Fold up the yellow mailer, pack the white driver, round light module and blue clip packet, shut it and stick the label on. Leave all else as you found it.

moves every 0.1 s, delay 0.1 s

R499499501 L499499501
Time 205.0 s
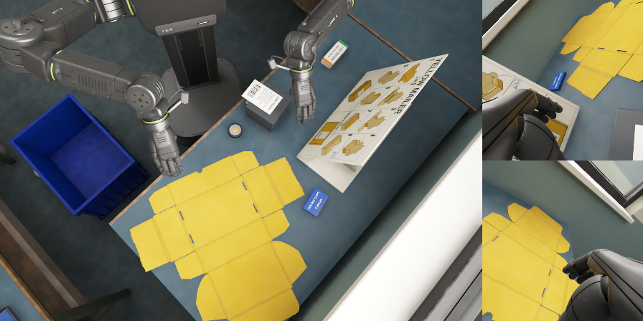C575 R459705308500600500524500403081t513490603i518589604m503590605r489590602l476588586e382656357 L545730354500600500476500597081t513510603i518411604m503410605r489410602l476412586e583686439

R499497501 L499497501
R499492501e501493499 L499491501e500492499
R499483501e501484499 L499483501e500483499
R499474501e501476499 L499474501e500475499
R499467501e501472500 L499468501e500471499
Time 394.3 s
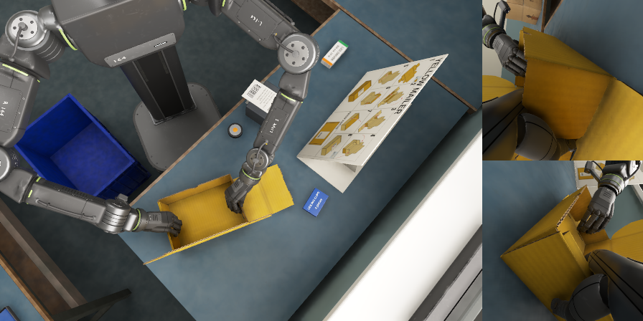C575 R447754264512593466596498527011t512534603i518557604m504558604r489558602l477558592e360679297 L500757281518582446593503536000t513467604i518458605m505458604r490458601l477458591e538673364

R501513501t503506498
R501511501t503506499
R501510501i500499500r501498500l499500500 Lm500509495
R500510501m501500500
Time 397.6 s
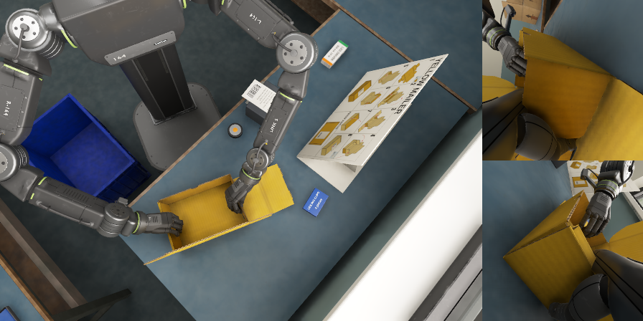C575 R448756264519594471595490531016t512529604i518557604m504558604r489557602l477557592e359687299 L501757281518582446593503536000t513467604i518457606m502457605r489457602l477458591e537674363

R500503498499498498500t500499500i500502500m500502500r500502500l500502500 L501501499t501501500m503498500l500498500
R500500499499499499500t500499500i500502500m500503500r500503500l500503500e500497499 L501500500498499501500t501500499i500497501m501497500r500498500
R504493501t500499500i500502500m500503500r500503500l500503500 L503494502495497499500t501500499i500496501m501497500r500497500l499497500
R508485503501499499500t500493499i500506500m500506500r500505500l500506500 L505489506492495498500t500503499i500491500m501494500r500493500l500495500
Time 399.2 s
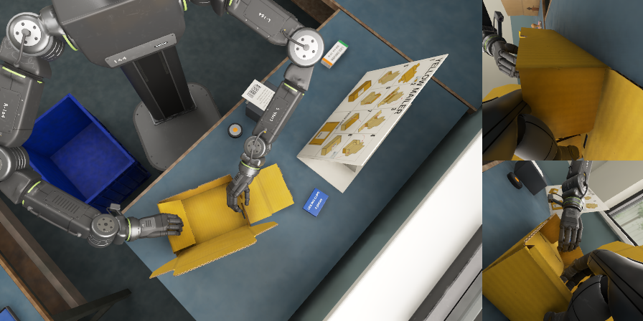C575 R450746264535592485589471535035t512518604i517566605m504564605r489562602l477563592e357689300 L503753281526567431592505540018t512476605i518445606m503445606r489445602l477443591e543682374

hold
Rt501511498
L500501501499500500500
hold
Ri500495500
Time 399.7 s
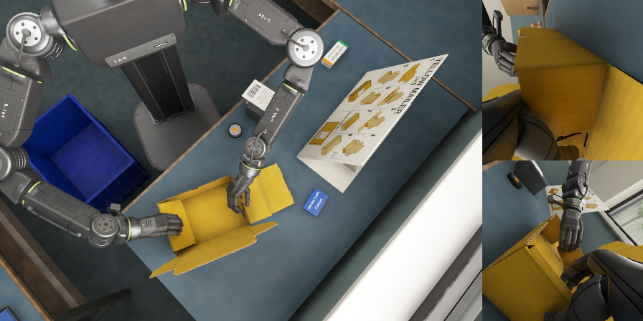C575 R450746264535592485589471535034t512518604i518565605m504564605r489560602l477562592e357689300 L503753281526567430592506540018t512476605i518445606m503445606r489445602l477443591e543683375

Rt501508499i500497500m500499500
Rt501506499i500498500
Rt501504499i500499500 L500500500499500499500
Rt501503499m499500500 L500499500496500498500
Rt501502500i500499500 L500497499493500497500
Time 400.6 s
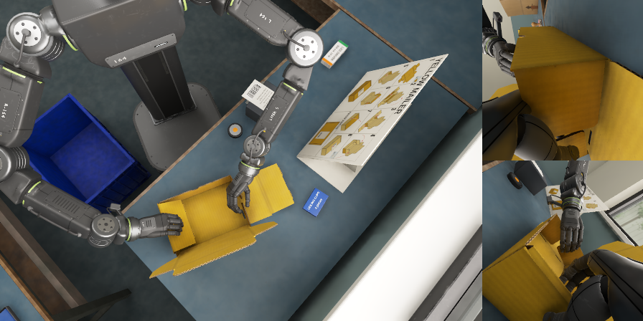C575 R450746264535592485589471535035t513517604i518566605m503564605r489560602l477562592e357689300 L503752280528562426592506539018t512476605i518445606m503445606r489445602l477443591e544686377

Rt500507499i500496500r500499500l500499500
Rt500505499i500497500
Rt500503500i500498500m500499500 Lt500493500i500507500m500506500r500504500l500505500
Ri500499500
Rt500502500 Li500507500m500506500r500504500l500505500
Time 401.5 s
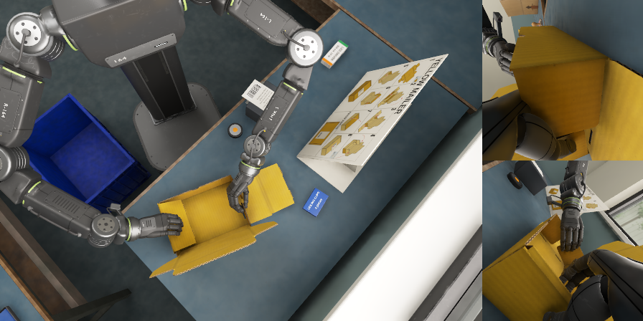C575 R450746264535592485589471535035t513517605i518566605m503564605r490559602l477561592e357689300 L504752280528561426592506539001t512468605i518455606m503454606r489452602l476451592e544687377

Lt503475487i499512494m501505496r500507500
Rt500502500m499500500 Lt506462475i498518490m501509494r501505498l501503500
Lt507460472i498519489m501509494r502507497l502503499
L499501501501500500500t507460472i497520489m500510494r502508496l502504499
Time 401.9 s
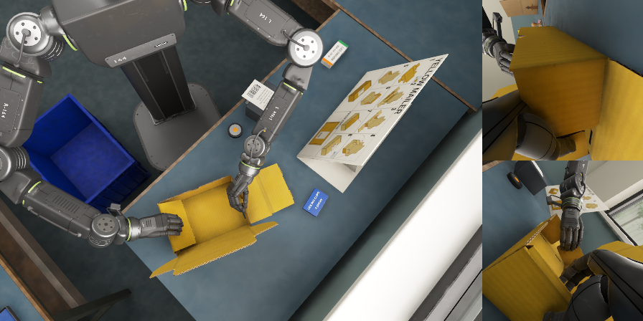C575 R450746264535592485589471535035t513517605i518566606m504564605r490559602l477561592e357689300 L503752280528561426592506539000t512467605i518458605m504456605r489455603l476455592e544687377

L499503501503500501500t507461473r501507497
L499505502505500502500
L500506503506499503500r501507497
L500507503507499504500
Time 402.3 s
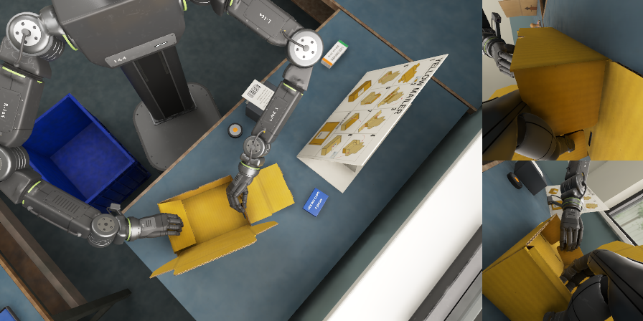C575 R450746264535592485589471535035t512518605i518566606m503564606r490559602l477561592e357689300 L503752280527563427592505539000t511466604i518458605m501456604r489456603l476455592e543685376

L500507503507499504500
L500506502506500504500
L501505502
L502504502503499502500t509461473m503509496l499504499
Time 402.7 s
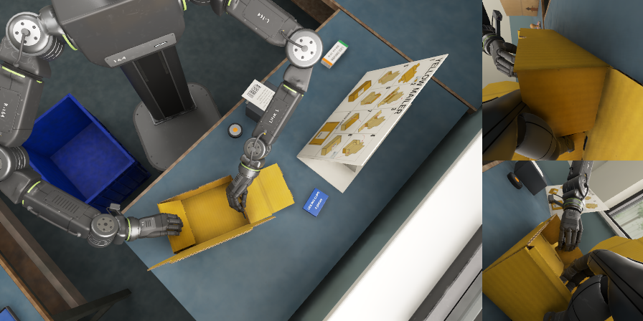C575 R450746264535592485589471534035t512518605i518566606m503564606r490559602l477561592e357689300 L503754281525569432592505539000t511467604i518458605m501457604r489456602l477456592e543682373

hold
L502503501501499501500
hold
R501501501500500501500t501505499i500497500m501499500
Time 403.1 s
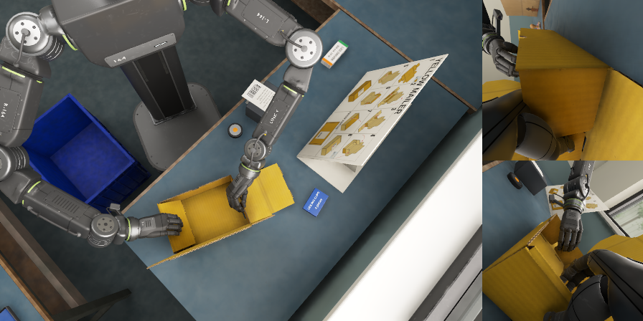C575 R450746264535592485589471535035t512518605i518566606m503564606r490559602l477561592e357689300 L503754281525570433592505539000t511467604i518458605m503457604r489456602l477456592e543681372

R502506498496500505500t502512497i500493499m501497499
R503512497492501509500 Lm500508497l498504499
R503515497489503512500t502512497i500493499m500496499r500499500l500499500
R502514498489504513500t501510498i500493499l500498500e511480491
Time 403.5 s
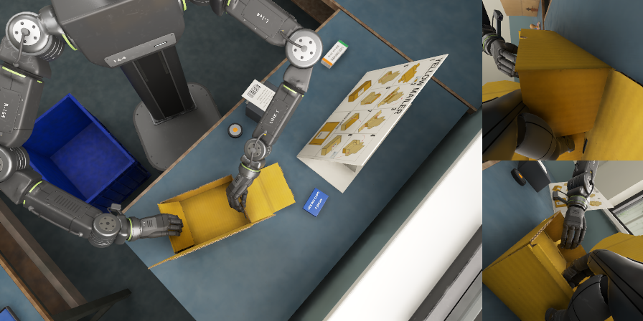C575 R450747264531593482591477535027t513523604i518562605m504562605r490559602l477561592e358688300 L503754281525570433592505539000t511466604i518457605m503457604r489456602l477456592e543681372

R500510499490505512500t501508498i500494499m500497500r500498500
R499507499491504510500t501509498i500494499m500497500r500498500l500498500
R499504500494503507500t501509498i500494499m500496500r500498500l500498500
R498502500t501509498i500494499m500496499r500498500l500497500 L501503501
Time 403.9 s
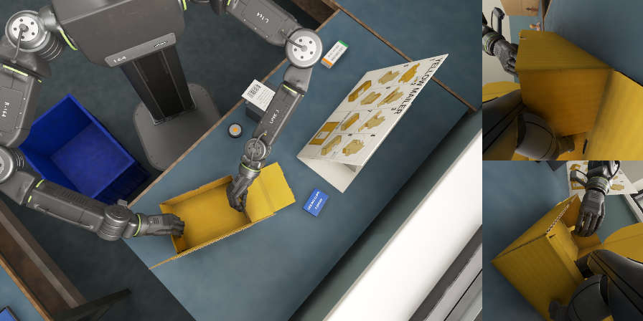C575 R450751262517594470594493532015t513530602i518557604m504558605r490558602l477559592e361682297 L503754281525570433592505539000t511466604i518457605m502457605r489456602l476456593e542681372

R499502500t501510497i499493498m500496499r500496500
R499503500t501511496i499492498m500495499r500496499l500497500
Rt502511496i499491498r500496499
Rt502512496i500491498m500495499r500495498
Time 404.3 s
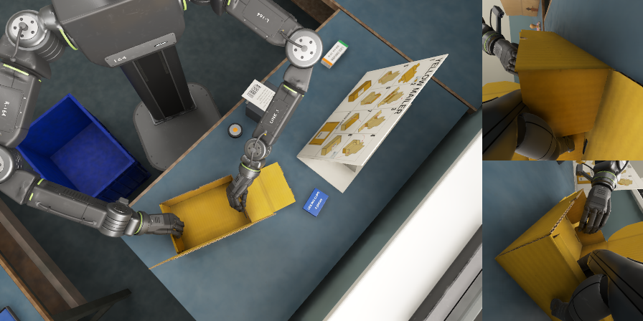C575 R449752262513593467595497531010t513533602i517555604m504556604r489556602l477556592e361680296 L503754281525570433592505539000t511466604i518457605m502457605r489456602l476456593e542681372

Rt502514495i500490497m500495498l500498500
Rt503515494i500490497m500494498r501496499 Lt510461473i498521488m502508495l498505499
Rt503516493i500489497m500494498
Rt503517493m500494498
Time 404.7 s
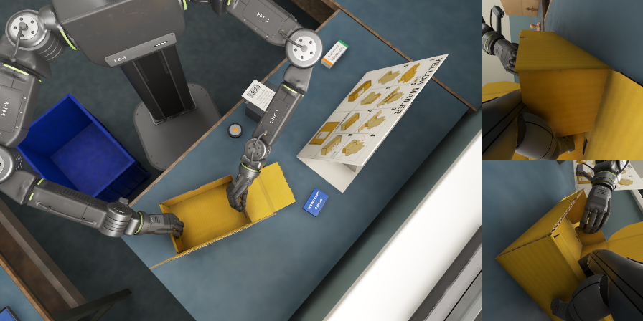C575 R449752262513593467595498531008t512534602i517553604m503555604r489555602l477555592e362680296 L503754281525570433592505539000t511466604i518457605m502457605r489456602l476456593e542681372

Rt503518492i500488496m500493498r500496499l500498500
Rt503520491r500495499 Lm501507497l497504498
R500503500t504521490i499487495m501492497
R500506500t504522490i499486495l500497499
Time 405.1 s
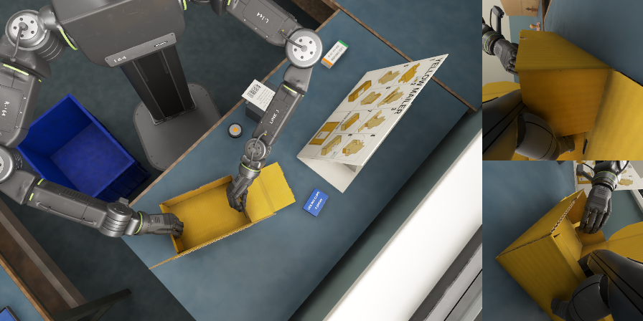C575 R449752262513593467595498531007t513534602i518552604m503554605r489555602l477555592e362680296 L503754281525570433592505539000t512466604i517457605m503457604r489456602l476457593e542681372

R500508500t504521490i499487495r501495498
R500511500t503518491i500489496
R500513500t503516493i500491497m500494498l500498500
R500516501t503515494m500495498r500497499
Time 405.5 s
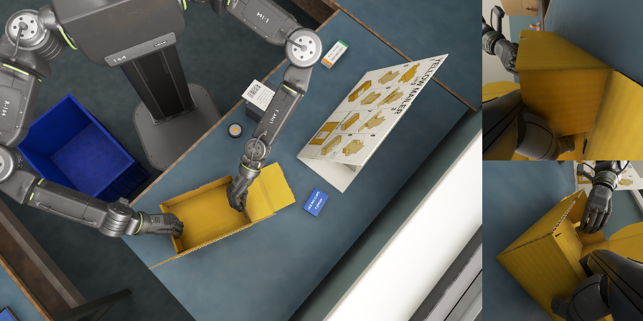C575 R449752262514593467595497531005t512534602i517551604m504553604r490554602l477554591e362680296 L503754281525570433592505540000t512466604i517457605m502456604r489456602l476456592e542681372

R500517501t503516493i500494498m500497499r500499500l500499500
R500516500
R500514500t505516494i500495499
R500513501t505515494
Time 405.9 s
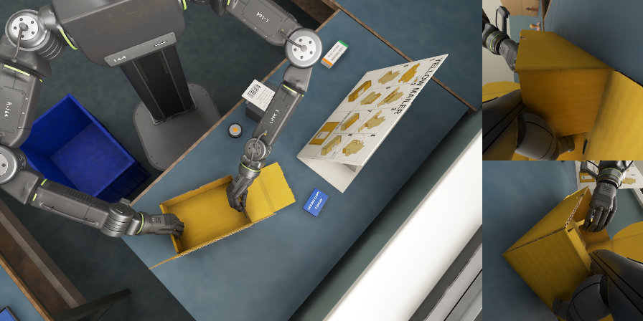C575 R449755262514593466595497531004t510534602i518550603m504552604r490553601l477554592e362682297 L503754281525570433592505539000t512466604i517457605m502456604r489456602l476456592e542681372

R500512501
hold
Rt505514494
hold
Li499520489r502507497
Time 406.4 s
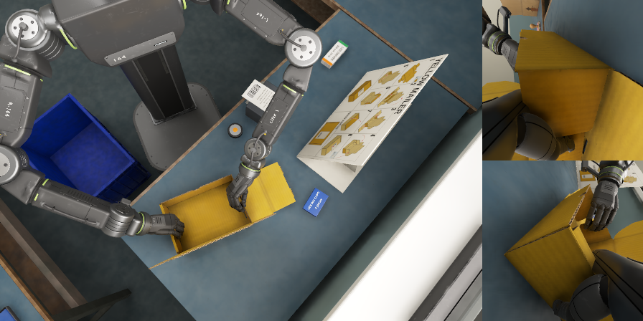C575 R449756262513593467595497531005t510534602i518550604m504552604r490553601l477554592e363683297 L503754281525570433592505540000t512466604i517457605m502456605r489456602l476456592e542681372

hold
Rt505513495i499496499m500498500
R501511501500499500500t504512496i499497499r500499500
R503512501500498500500t504511496
Rt504510497i500498499m500499500
R502513500t504510497
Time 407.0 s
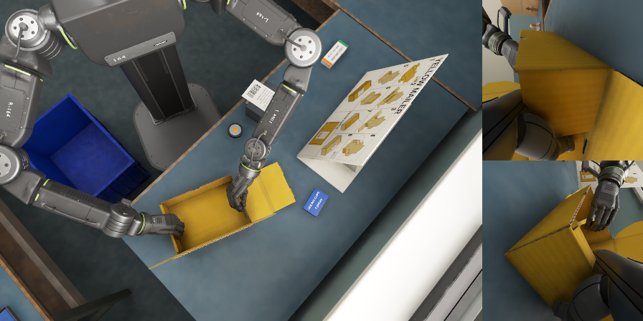C575 R449756262513594467595498532005t510533603i517550604m504551604r490553602l477553592e363683297 L503754281525570433592505540000t512466604i517457605m502456605r490456602l476456592e542681372

R502513500t504510497
R501513500i500499500
R501513500
Rt504510497
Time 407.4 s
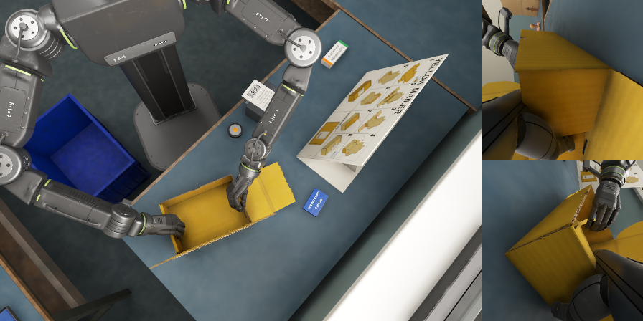C575 R450757262513594468595498532006t510531603i517549603m504551604r490552601l477553591e364684297 L503754281525570433592505540000t512466604i517457605m502456605r490456602l476456592e542681372

hold
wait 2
R501507500t502505499i501500500 L501502500t505478490i500511495m501503499r500503498l500502499
R501501500t500501500i500501500 L501501500t500499500i500501500m500501500r500501500l499500500
R501498500t500499500m500501500r500501500l500501500 L501500500t500501500i499499500m500499500r500499500l500499500
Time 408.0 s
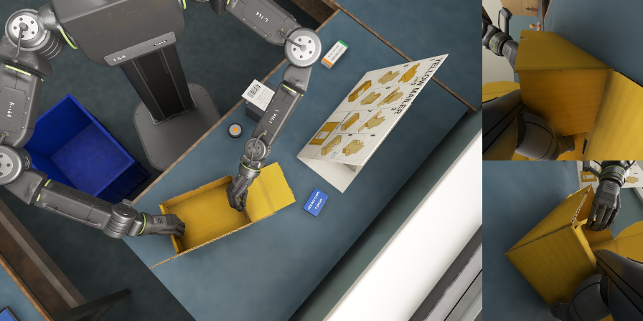C575 R450757262513594468595498532007t510531603i517549604m504551604r490552601l477553591e364684297 L503754281525570433592505540000t512466604i518457605m502456605r490456602l476456592e542681372

R500494500t500499500i499502500m500502500r500502500l500502500 Lt500501500i499498500m500498500r500498500l499498500
R500488501t500498499i500503500m500503500r500503500l500503500 Lt500501499i500497500m500497500r500497500l499496500
R499479502t500498499i500503500m500504500r500504500l500504500e496486498 L499496503t500501499i500497500m500497500r500497500
R500462502501500500500t501492500i500506501m500506501r500505500l500507500e495478497 L496478509t501507499i499491500m500492500r500491500l498488500
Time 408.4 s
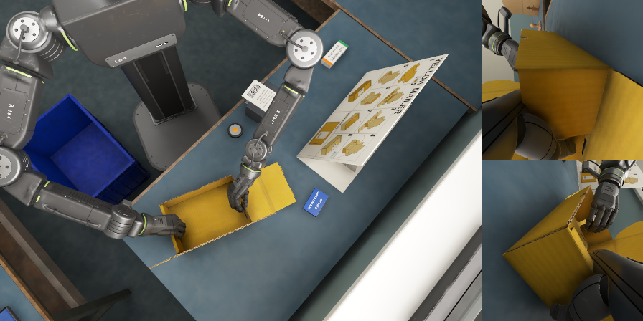C575 R450756262513594468595498532011t510529604i517551604m504553604r490554601l477555592e363683297 L503754281525571434592505540002t511469605i518455605m503454605r490454602l477454592e543680372

R502449503502500501500t502492501e494472497 L494458516t501512500i500487500m500487500r500487500l499487500
R512446507503500501500t502493501i500505501r500503501e503471495 L494445522500499501500l501489499
R524453514503500502500m500502501 L496446525501497502500t500506501m501493501l501494499
R539472521504500502500 L500460523503492506500i500497500l501497500
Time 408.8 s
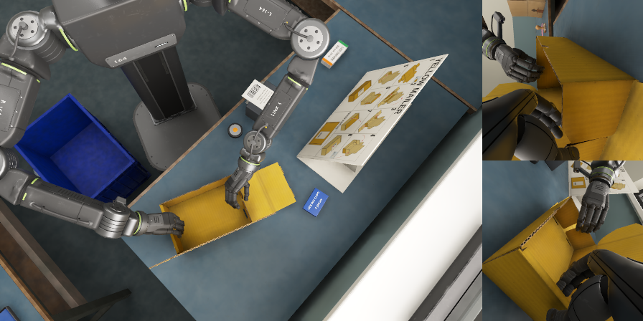C575 R451741262513594469595498532024t512521604i517557605m504558605r490559602l477561592e361674296 L502743285525571434591506540024t512479604i517443605m502443605r490442602l475441592e545670374

R547493524504500502500 L504475519504487510500
R541521521504500501500i500501501 L506488517505483513500
R528542514503500501500e535524498 L507493516506482514500
R513557508503500501500e526533502 L507495516506481514500
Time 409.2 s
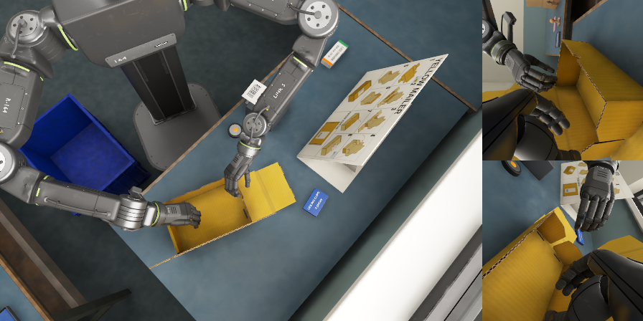C575 R465736269511596473595498532027t512520604i517559605m504559606r490560602l477561592e372671293 L502733292526576440585512552028t512481605i517440605m503440606r490440602l476438592e548661380

R504560504503500501500e521538505 L506495516506481514500
R499550502e513534506 L507496517505481514500
R499534501e509524505 L507497517505482513500
R498517501 L508498517505482513500
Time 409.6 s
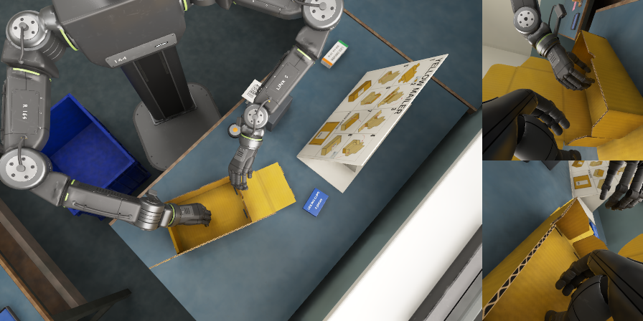C575 R468755271509597477595499532028t512520604i517560606m504559606r490560602l477561592e379682294 L505732298525584451568521570028t512481605i517440605m503440606r490440602l476438592e550661386

L508498516506481514500
R498507500i501502500 L508498516506481514500e504501514
L509498515506481514500e503499513
L509498515505482513500
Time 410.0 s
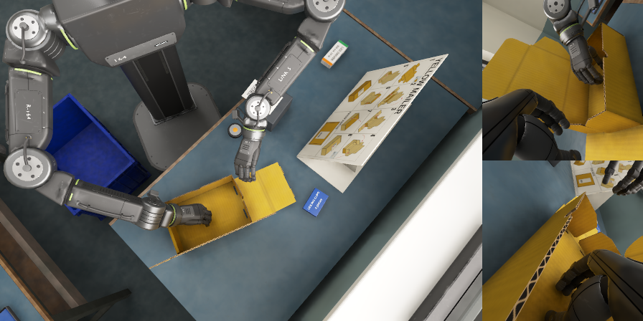C575 R468758271510597477595498532027t512520604i516558605m504559606r490560602l477561592e380684294 L508731304520590462548525584028t512481605i517440605m503440606r490440602l476438592e552662391

Rt501499501i502502501 L509498515505482514500
Ri502503501 L510498515505482514500
L510499515506482514500
L512500514506481513500
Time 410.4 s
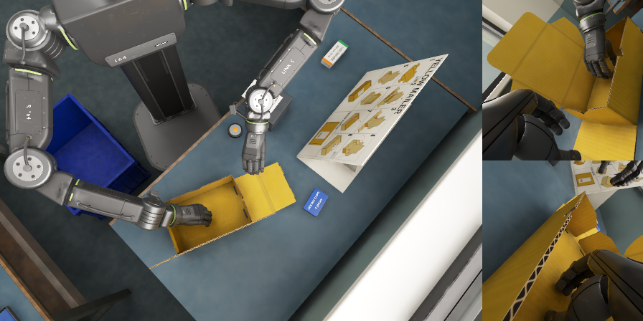C575 R469758271510597477595498532027t513520604i517558605m504559606r490560602l477561592e380684294 L511730309512595471524526593028t512481605i517440605m503440606r490440602l476438592e554662397

L513501513506481513500
L514502512506481514500
Ri502504501 L515503511506482514500
L516504510505482514500
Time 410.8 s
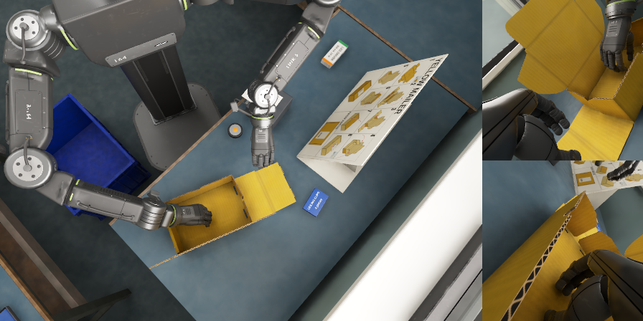C575 R469758271510597477595498532027t513520604i518559605m504559606r490560602l477561592e380684294 L515731314502598479499521598028t512481605i517440605m503440606r490440602l476438592e555663402

Rt500498500 L517505508505482513500e501498510
L517506507506481513500
L517506507506481513500
Ri501505502 L517506507506481514500
